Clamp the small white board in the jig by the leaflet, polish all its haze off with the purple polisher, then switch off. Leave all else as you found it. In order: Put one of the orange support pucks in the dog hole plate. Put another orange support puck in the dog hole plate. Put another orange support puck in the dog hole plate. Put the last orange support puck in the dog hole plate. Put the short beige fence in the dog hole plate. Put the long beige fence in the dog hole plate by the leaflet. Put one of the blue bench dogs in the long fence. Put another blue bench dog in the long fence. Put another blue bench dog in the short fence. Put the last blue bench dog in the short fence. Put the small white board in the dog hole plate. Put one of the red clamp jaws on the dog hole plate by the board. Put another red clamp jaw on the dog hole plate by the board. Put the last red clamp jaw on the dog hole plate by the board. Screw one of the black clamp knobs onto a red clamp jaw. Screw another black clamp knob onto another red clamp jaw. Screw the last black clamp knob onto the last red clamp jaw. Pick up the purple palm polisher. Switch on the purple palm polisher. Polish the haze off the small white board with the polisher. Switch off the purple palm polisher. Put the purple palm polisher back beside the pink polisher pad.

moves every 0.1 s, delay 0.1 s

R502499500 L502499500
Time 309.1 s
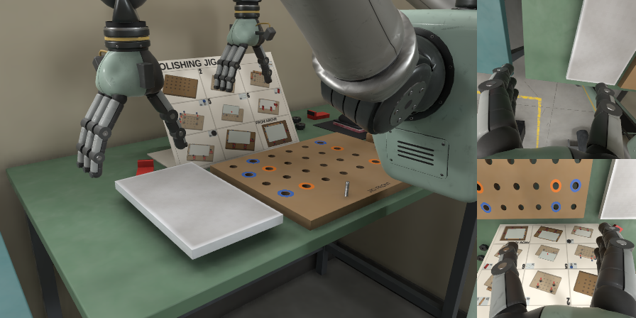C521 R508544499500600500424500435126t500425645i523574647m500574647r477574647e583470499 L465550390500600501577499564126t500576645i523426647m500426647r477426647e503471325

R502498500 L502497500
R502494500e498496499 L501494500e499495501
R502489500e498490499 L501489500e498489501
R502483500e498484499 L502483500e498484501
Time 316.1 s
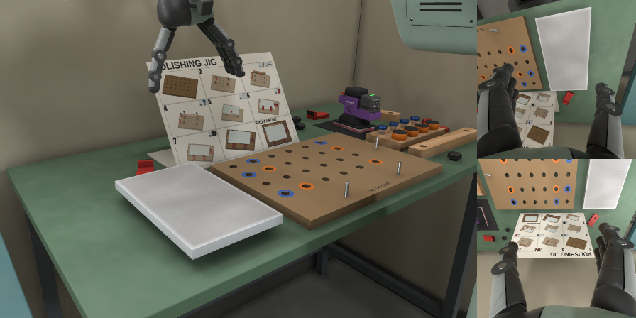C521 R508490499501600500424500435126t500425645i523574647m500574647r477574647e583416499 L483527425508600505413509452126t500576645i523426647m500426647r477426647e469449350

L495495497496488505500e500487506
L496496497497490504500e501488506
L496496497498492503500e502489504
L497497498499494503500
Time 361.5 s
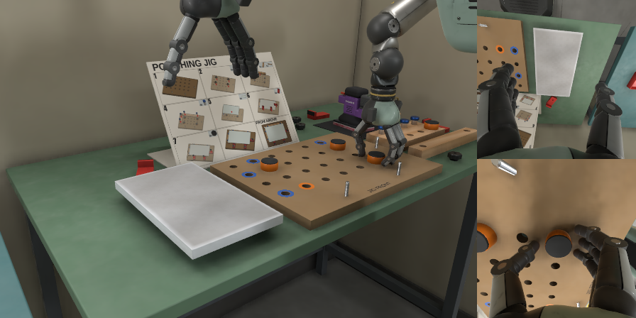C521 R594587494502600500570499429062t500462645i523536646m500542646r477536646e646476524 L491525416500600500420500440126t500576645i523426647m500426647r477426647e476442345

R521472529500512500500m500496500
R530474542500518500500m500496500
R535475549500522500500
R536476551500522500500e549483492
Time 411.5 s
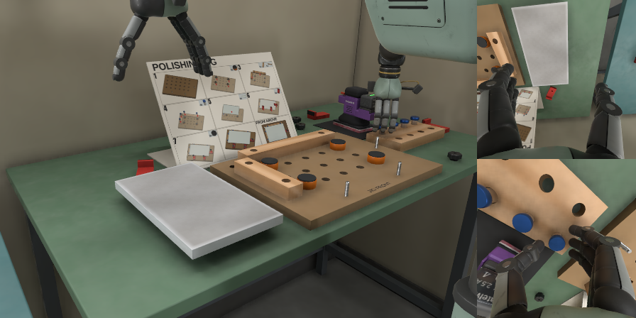C521 R616586547500600500477500403035t500473645i523525647m500525647r477525647e660476501 L471525424500600500411500455126t500576645i523426647m500426647r477426647e444442357

Rt500511500i500489500m500489500r500489500
Rt500504499i500498499m500498499r500498499
Rt500501500i500499500m500499500r500499500
Rt500499500i500497500r500498500
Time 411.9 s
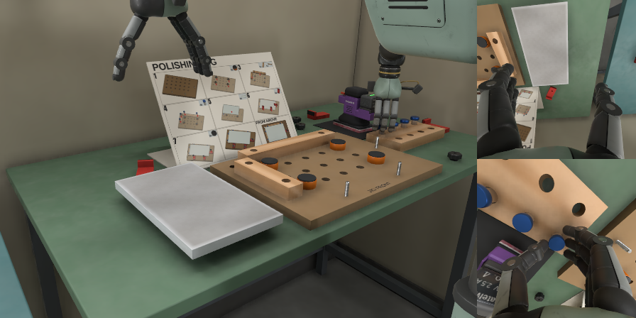C521 R616586547500600500477500403026t500478645i523520646m500522647r477520646e660476501 L471525424500600500411500455126t500576645i523426647m500426647r477426647e444442357

Rt500505499i500497500m500496499r500498500
Rt500511496i500494498m500493498r500495498
Rt500517494i500493497m500491497r500493497
Rm500490497
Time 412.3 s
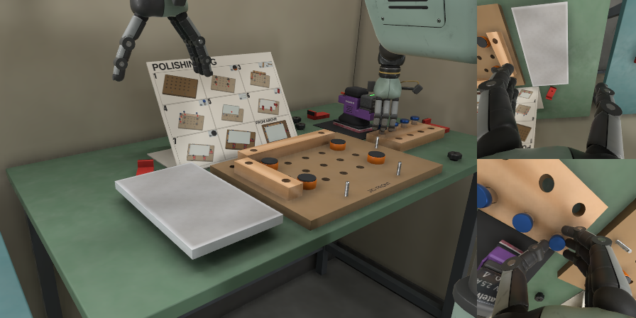C521 R616586547500600500477500403023t500483644i523513645m500523647r477514645e660476501 L471525424500600500411500455126t500576645i523426647m500426647r477426647e444442357

R500496499i500496499m500487496r500495499
R500481499500499500500t500510497i500497500m500484496
R499463498500498500500m500482495r500498500
R493452494500494500500r500498500e505475499
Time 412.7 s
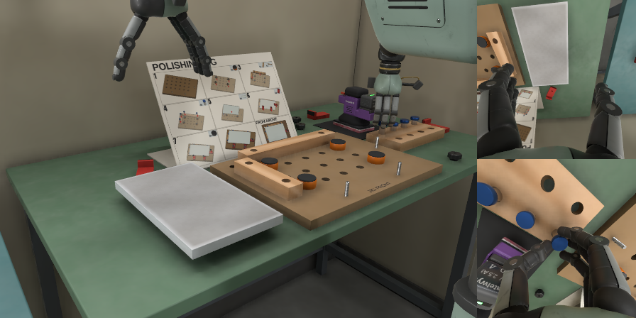C521 R615578547500600500478500402022t500484644i523510644m500524648r477511644e662472501 L471525424500600500411500455126t500576645i523426647m500426647r477426647e444442357

R482453488500489500500t500510496i500498500m500481494
R464468479500486500500
R450489472500486499500
R444499469500487499500t500509497i500501500m500483495
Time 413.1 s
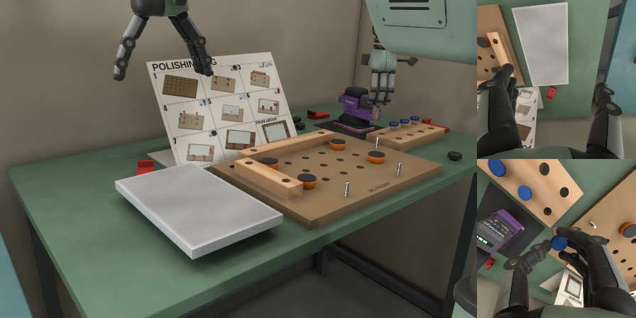C521 R601566539500600500496500400022t500484644i523508644m500524648r477509644e658465502 L471524424500600500411500455126t500576645i523426647m500426647r477426647e444442357

R442500469499488500500m500485495
R443499468499488500500t500508498m500485496r500501501e456495509
R445499467500487500500t500507498m500484495e450490506
R444498467500487500500i500501500e449492504
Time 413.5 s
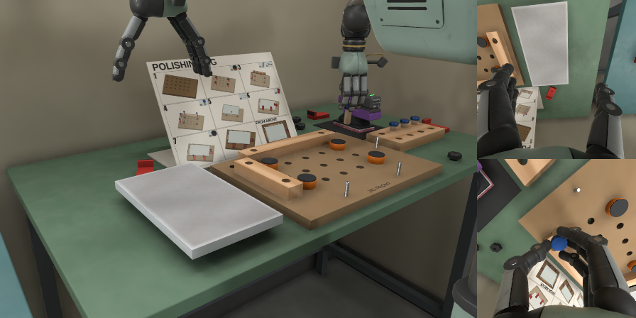C521 R576566526501600500515500401022t500483644i523509644m500523648r477510645e640464506 L471525424500600499411500455126t500576645i523426647m500426647r477426647e444442357

R445499468500488500500m500487496r500501500e449499501
R444499469500488501500t500506498i500502501m500488497r500501500e449501498
R445500469500487501500t500505498r500502500
R444501469500487501500
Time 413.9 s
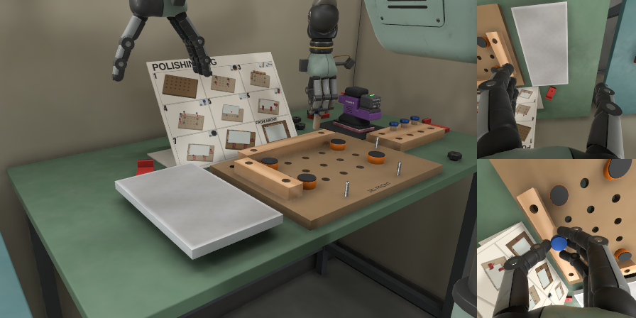C521 R548566511501600500536500407023t500483645i523511645m500523648r477511645e618463505 L470525424500600500411500455126t500576645i523426647m500426647r477426647e444442358

R445501469500488500500m500486496
R445502469500488500500
R448504470500488501500
R456505474500489501500t500508498m500486496r500499500
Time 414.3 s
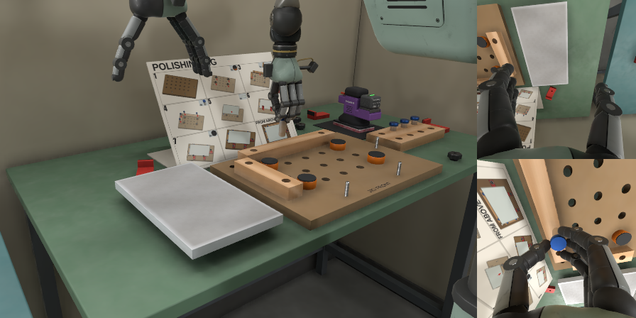C521 R527567499501600500550499414023t500482645i523511645m500522648r477512645e594466498 L470525424500600500411500455126t500576645i523426647m500426647r477426647e444442358

R465504479500492500500t500509497i500499500
R475503485500494500500
R482503489501495501500r500499500
R491501494t500507498m500488496
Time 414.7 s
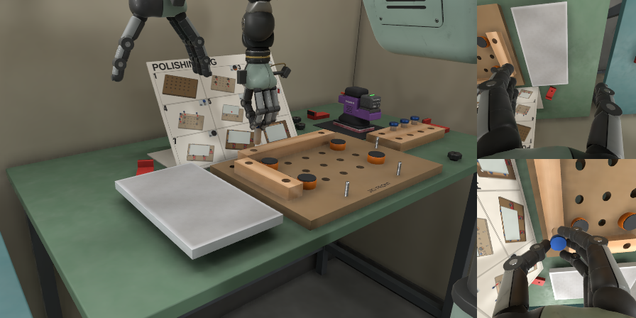C521 R513570492501600500559500420023t500482645i523510645m500522648r477511645e582468491 L470525424500600500411500455126t500576645i523426647m500426647r477426647e444441358

R497500496500499501500i500501500
R500499499t500506498r500501500
Rt500505498m500489496
Rm500489497
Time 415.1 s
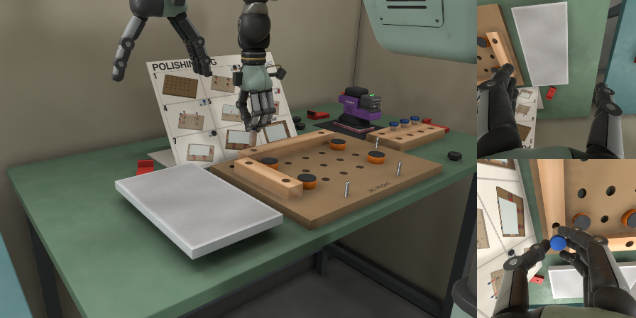C521 R513570492500600500560500420023t500481645i523511645m500522647r477512645e581468490 L470525424500600500411500455126t500576645i523426647m500426647r477426647e444441358

Ri500501500
Rt500508497i500500499m500488496
Rt500509497i500499500m500487496r500499500
Rt500510497m500486496
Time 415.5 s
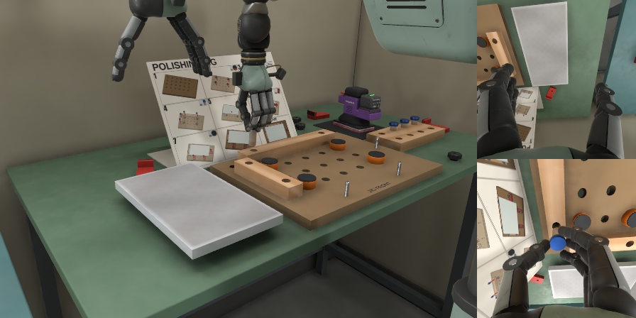C521 R512570492500600500560500420023t500481645i523511645m500522648r477512645e581468490 L470525424500600500411500455126t500576645i523426647m500426647r477426647e444441358

R503498500t500511497i500498500r500498500
Rt500511496
Rt500509497i500499500m500487496
Rt500506498i500501500m500488496r500501500
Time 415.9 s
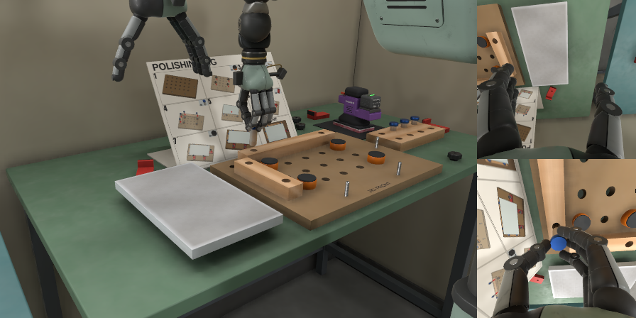C521 R513569492500600500560500420022t500482645i523510645m500522648r477510645e581468490 L470525424500600500411500455126t500576645i523426647m500426647r477426647e444441358

Rt500504499i500502501r500502501
R502500500500500499500t500503499i500503501m500490497r500503501
R502502500t500503499i500503501r500503501
R502504501500500499500t500503499m500491498
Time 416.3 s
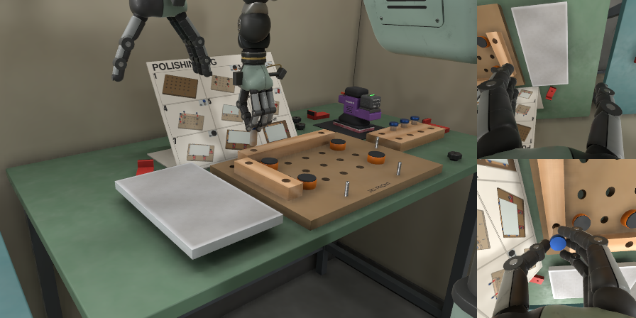C521 R513570492501600500560499420023t500481645i523512646m500522648r477512646e580468490 L470525424500600500411500455126t500576645i523426647m500426647r477426647e444441358

R502504501499500498500
R503503501t500505498m500490497
R503503501500500499500t500507498i500499500m500489497r500499500
R502503501500500499500
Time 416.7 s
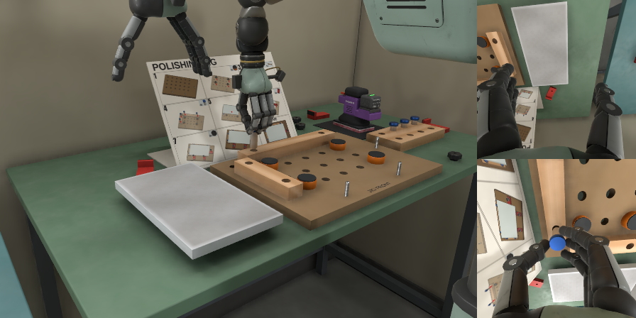C521 R513572493504600499560497420023t500481645i523513646m500521648r477513646e579470489 L470525424500600500411500455126t500576645i523426647m500426647r477426647e444441358

R501503500t500508498
R501502499m500490497
R501502499t500506498
R501502499t500505498i500501500m500491497r500501500
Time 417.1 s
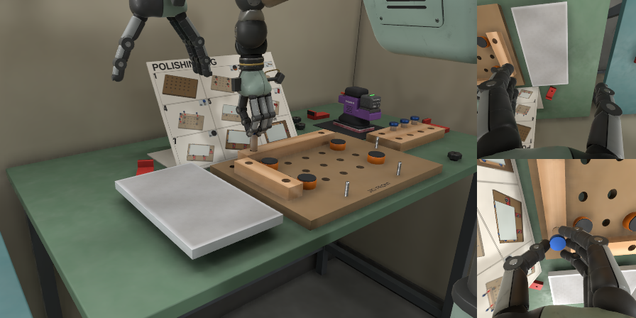C521 R513574493504600499560497420023t500481646i523512646m500522648r477512646e578471488 L470525424500600500411500455126t500576645i523426647m500426647r477426647e444441358

R502502499t500504499
R502502499t500503499i500502500m500492498r500502500
R502504500t500504499i500501500r500501500
R502505500t500505498m500491497
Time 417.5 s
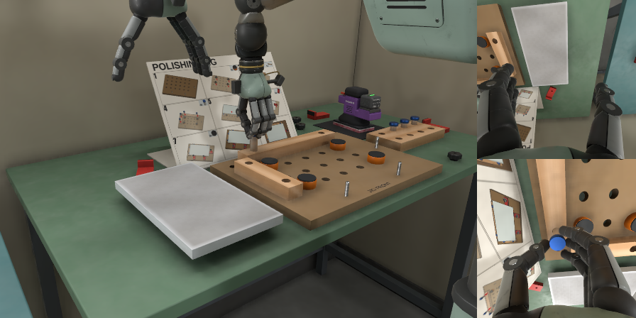C521 R513575493504600499560497420024t500480646i523514646m500521648r477514646e577472487 L470525424500600500411500455126t500576645i523426647m500426647r477426647e444441358

R502505499t500507498i500499500m500490497r500499500
R501504499
R501503499t500508497i500498499r500498499
R502503499m500489497
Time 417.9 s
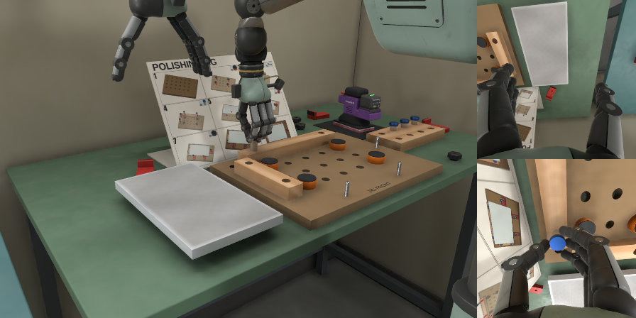C521 R513577493504600499560497420023t500481645i523512646m500521648r477513645e577473487 L470525424500600500411500455126t500576645i523426647m500426647r477426647e444441358

R502503499i500499500m500491498r500499500
R501503500t500507498m500490497
R501502500m500488496
R502502499m500488496
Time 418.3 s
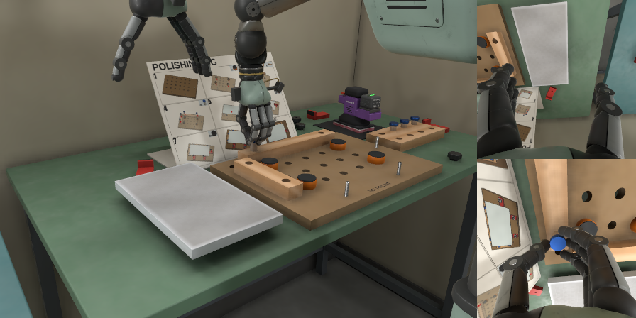C521 R513579493504600499560497420023t500481645i523512646m500522648r477512646e577474487 L470525424500600500411500455126t500576645i523426647m500426647r477426647e444441358

R502503499t500506498m500490497
R502503500t500506498i500501500r500501500
R501503500t500505498m500491497
R501503499
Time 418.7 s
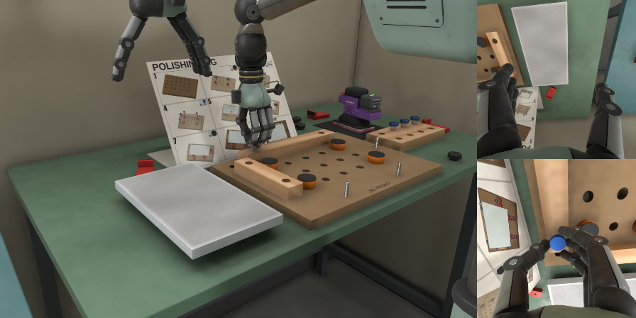C521 R513581493504600499560497420023t500481645i523512646m500522648r477513646e576475486 L470525424500600500411500455126t500576645i523426647m500426647r477426647e444441358

R502504499i500501500
R502505499t500506498m500490497
R502505500t500508498i500499500m500489497r500499500
R502504500t500509497i500498499m500488496r500498499
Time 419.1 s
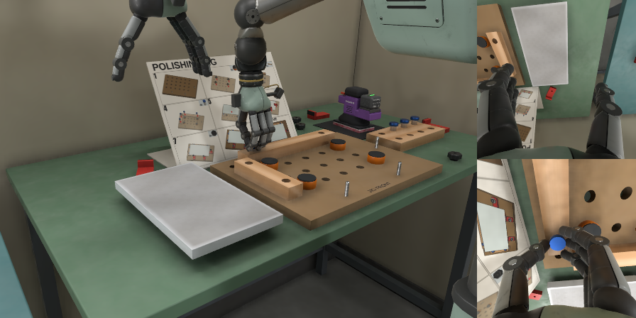C521 R513583493504600499560497420023t500481645i523513646m500521648r477513646e576477486 L470525424500600500411500455126t500576645i523426647m500426647r477426647e444441358

hold
R502499499m500489497
Rt500508497
hold
hold
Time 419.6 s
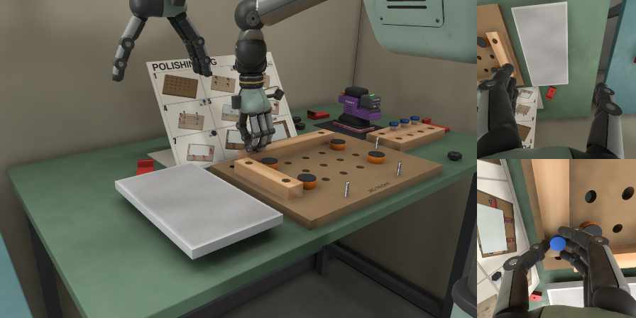C521 R513584493504600499560497420023t500481645i523511645m500522648r477511645e576477486 L470525424500600500411500455126t500576645i523426647m500426647r477426647e444441358

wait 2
Rt500507498m500490497
Rt500503499m500496499
Rt500499500m500500501
Ri500501500m500501500r500501500
Rt500499500
Ri500502500m500501500r500502500
Rt500498500i500503500m500502500r500503500
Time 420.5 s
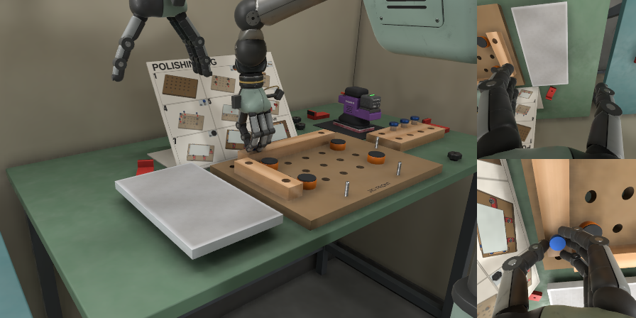C521 R513584493504600499560497420026t500479645i523512645m500523648r477512645e576477486 L470525424500600500411500455126t500576645i523426647m500426647r477426647e444441358

Rt500495499i500505500m500506499r500505500
hold
R501499500t500497500i500504501m500504500r500504501
Rt500499500i500505501m500499500r500505501
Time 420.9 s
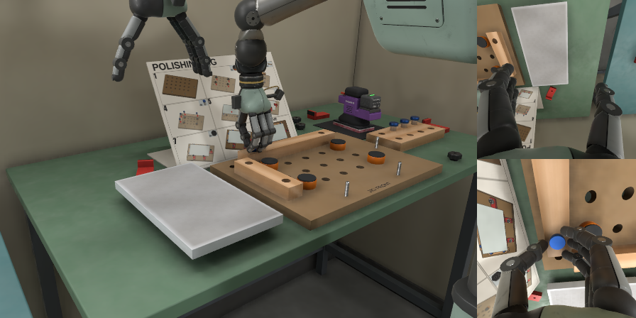C521 R513584493504600499560497420034t500476645i523516645m500527647r477516645e576477486 L470525424500600500411500455126t500576645i523426647m500426647r477426647e444441358

R502492499i500505501m500496500r500505501
R503484498i500502501m500498499r500502501
R502485499t500504500i500497501m500496500r500497501
R502493499t500508500i500492501m500494500r500492501
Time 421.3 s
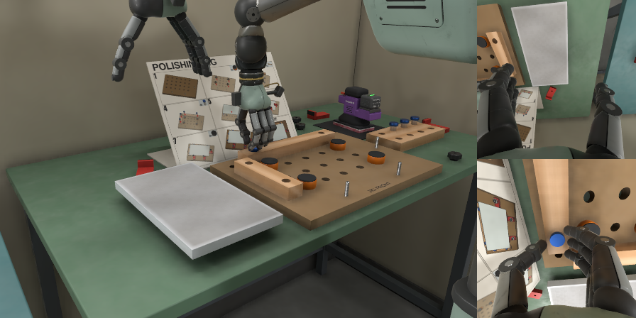C521 R513580493504600499560497420032t500475645i523520646m500525647r477520646e577474487 L470525424500600500411500455126t500576645i523426647m500426647r477426647e444441358

Rt500511500i500495500m500491500r500496500
Rt500507500i500495500m500489500r500495500
Rt500505500i500496500m500494500r500496500
Rt500504500m500494500r500496500
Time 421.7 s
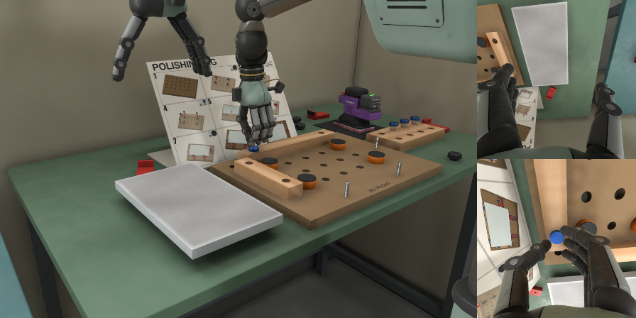C521 R513579493504600499560497420014t500484645i523514647m500516647r477514647e577474487 L470525424500600500411500455126t500576645i523426647m500426647r477426647e444441358

Rt500503499i500499499m500498499r500499499
Rt500501500i500499500m500499500r500499500
R502501499t500501500i500499500m500499500r500499500
R501505499t500506498i500496499m500496499r500496499
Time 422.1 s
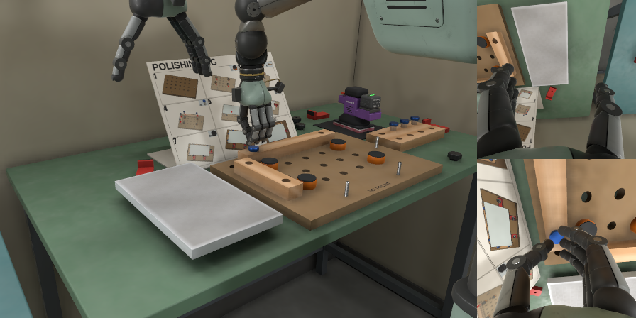C521 R513579493504600499560497420009t500487645i523512646m500513647r477512646e577475487 L470525424500600500411500455126t500576645i523426647m500426647r477426647e444441358

R501506499t500500501i500499500m500499500r500499500
R502505499t500500501m500499500
R502503500t500498501
Ri500502500r500501500
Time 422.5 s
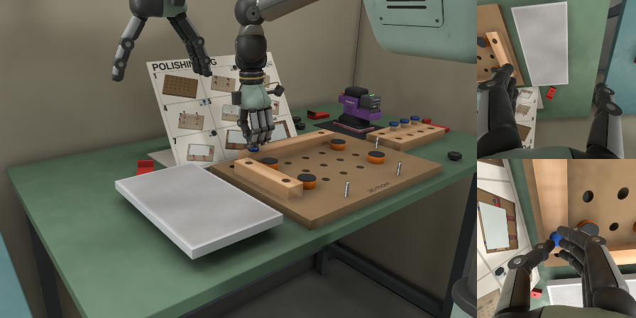C521 R513581493504600499560497420006t500488645i523510646m500511646r477510646e577476486 L470525424500600500411500455126t500576645i523426647m500426647r477426647e444441358

R502488500500502500500t500496500i500505500m500504500r500505500
R503472500500504500500t500492500i500508500m500509500r500508500
R518470509500507501500t500489500i500510500m500511500r500511500e519478516
R538481520500510501500t500488500i500512500m500512500r500512500e535478525 Le500500501
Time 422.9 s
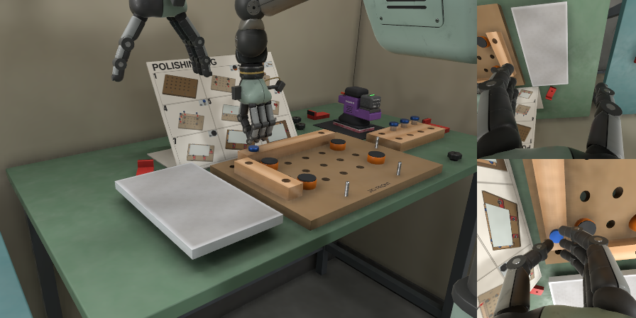C521 R514574493504600499557497418015t500483645i523515646m500516646r477515646e581470490 L470525424500600500411500455126t500576645i523426647m500426647r477426647e444441358

R552491528500511500500t500489500i500511500m500510500r500511500
R557497530500511500500m500507500
R556497531500511501500
R555500530500511500500
